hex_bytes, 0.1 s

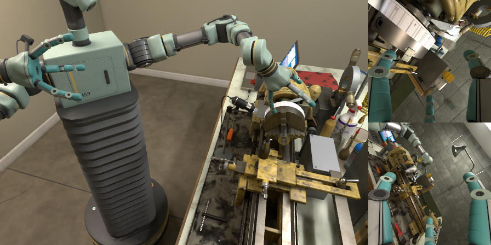R -284 298 584, 97 7 22, 23 -44 -87, 142, tips 0 -82 147, 71 41 147, -71 41 147. L 386 498 732, 70 71 -5, 41 -35 84, 142, tips 0 82 147, 71 -41 147, -71 -41 147. Camera 930, -1 64 77, 100 1 0

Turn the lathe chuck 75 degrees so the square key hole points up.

8008008008008008000008008008008008008008008008007CC80983F800800800000800800800800800800800800800
